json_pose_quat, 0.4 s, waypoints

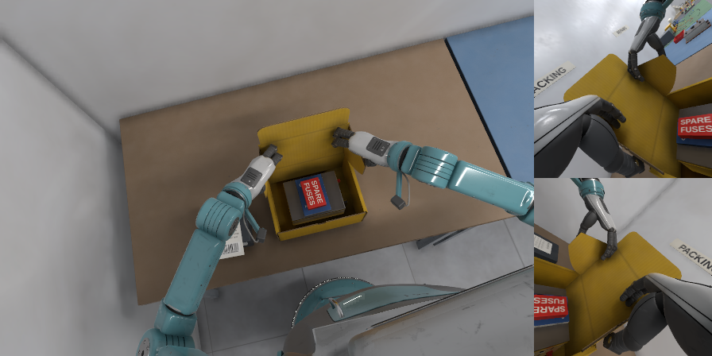R 456 -51 224, 33 18 -93, 68 64 36, 62, tips 13 9 124, 21 86 125, 4 86 125. L 456 149 224, 33 -17 -93, -67 65 -36, 66, tips 14 -6 125, 21 -87 125, 3 -86 125. Base. Camera 131 133 1096, 34 2 -94, -22 -97 -10
{"right": {"position": [0.456, -0.051, 0.224], "rotation": [0.116, 0.395, 0.899, 0.150], "gripper": 0.062, "thumb": [0.013, 0.009, 0.124], "index": [0.021, 0.086, 0.125], "middle": [0.004, 0.086, 0.125]}, "left": {"position": [0.456, 0.149, 0.224], "rotation": [0.118, -0.391, 0.901, -0.147], "gripper": 0.066, "thumb": [0.014, -0.006, 0.125], "index": [0.021, -0.087, 0.125], "middle": [0.003, -0.086, 0.125]}, "base": [0.000, 0.000, 0.000]}

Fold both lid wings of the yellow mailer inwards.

{"right": {"position": [0.457, -0.017, 0.224], "rotation": [0.116, 0.404, 0.895, 0.148], "gripper": 0.066, "thumb": [0.016, 0.005, 0.124], "middle": [0.004, 0.087, 0.124]}, "left": {"position": [0.456, 0.113, 0.224], "rotation": [0.118, -0.407, 0.893, -0.148], "thumb": [0.017, -0.007, 0.125], "middle": [0.004, -0.088, 0.125]}, "base": [0.000, -0.001, 0.000]}
